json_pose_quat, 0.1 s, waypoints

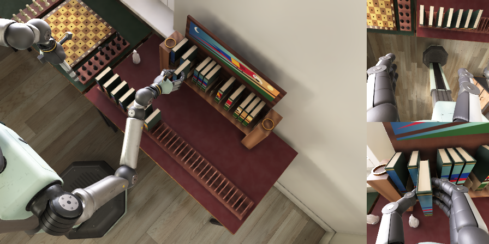R 799 -99 306, 92 -2 -40, -1 -100 1, 19, tips 0 -24 144, 23 14 147, 0 14 146, -23 13 146. L 433 190 508, 0 0 -100, 0 -100 0, 126, tips 0 76 145, 23 -74 147, 0 -74 147, -23 -74 147. Base. Camera 302 -487 1552, 26 16 -95, 67 -74 6
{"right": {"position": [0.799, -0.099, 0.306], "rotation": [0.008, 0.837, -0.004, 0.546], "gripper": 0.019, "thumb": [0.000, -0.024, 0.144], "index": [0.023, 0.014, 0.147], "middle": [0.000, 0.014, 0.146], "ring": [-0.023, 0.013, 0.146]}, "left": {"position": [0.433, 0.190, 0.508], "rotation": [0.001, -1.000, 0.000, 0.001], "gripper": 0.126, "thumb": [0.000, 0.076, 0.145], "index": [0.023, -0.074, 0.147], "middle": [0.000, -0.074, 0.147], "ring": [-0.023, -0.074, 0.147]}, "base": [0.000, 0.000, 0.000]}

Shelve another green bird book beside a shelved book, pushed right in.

{"right": {"position": [0.851, -0.098, 0.303], "rotation": [0.007, 0.837, -0.004, 0.548], "gripper": 0.005, "thumb": [0.000, 0.001, 0.134], "index": [0.023, 0.001, 0.141], "middle": [0.000, 0.000, 0.140], "ring": [-0.023, 0.001, 0.141]}, "left": {"position": [0.434, 0.190, 0.507]}}
